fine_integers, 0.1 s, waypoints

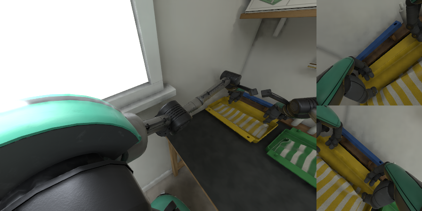R 712 25 53, 0 15 -99, 100 6 1, 23, tips 15 28 124, 24 65 126, 6 66 125, -10 40 66, -21 39 60. L 748 194 51, 4 8 -100, -98 21 -3, 22, tips 15 -28 124, 23 -65 126, 7 -65 126, -10 -40 66, -22 -39 60. Base. Head 50 35. Camera 135 67 513, 41 63 -66, 75 -64 -14
71150,2488,5259,-20842,-22043,-1688,2251,1520,2771,12438,2400,6491,12550,590,6554,12540,-963,4013,6579,-2141,3919,5955,74788,19447,5091,-19236,23746,534,2210,1488,-2816,12419,2344,-6535,12562,664,-6516,12556,-966,-4043,6600,-2156,-3874,5972,0,0,0,8739,6126

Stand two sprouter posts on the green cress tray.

70679,1539,6789,-20968,-21960,-1742,2269,1494,2724,12435,2400,6511,12555,588,6573,12547,-966,4012,6531,-2086,3925,5884,74343,18415,6645,-19260,23773,487,2177,1464,-2864,12421,2335,-6486,12550,667,-6523,12553,-968,-3979,6528,-2114,-3955,5914,-10,-16,-9,8696,6118
